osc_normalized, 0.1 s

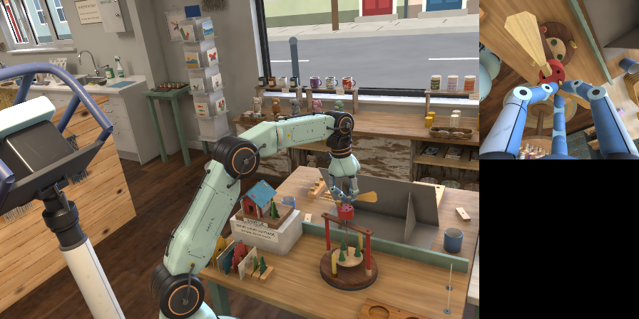R -302 -536 300, -11 1 -99, -92 -38 10, 9, tips 0 -10 146, 12 7 146, -11 7 146. Base. Camera -672 519 987, 54 -73 -42, -84 -53 -14

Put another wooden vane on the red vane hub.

[0.002, 0.006, -0.019, 0.000, 0.000, 0.000, 1.00, 0.000, 0.000, 0.000, 0.000, 0.000, 0.000, 0.000, 0.000, 0.000, 0.000, 0.000, 0.000]
